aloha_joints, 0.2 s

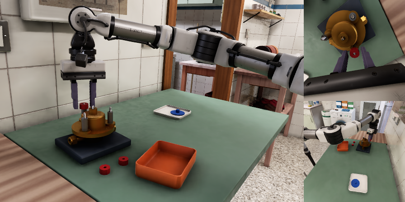R joints 17 98 -84 69 -84 98 -97, 830 198 974, 0 1 -100, 49 87 0, 35. Torso joints 608. Base. Camera 322 626 1183, 53 -80 -29, -83 -56 5
[0.292, 1.714, -1.474, 1.212, -1.464, 1.707, -1.696, 0.32, 0.608, 0.000, 0.000, 0.000]

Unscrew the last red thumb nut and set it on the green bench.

[0.288, 1.719, -1.481, 1.204, -1.456, 1.709, -1.176, 0.32, 0.608, 0.000, 0.000, 0.000]
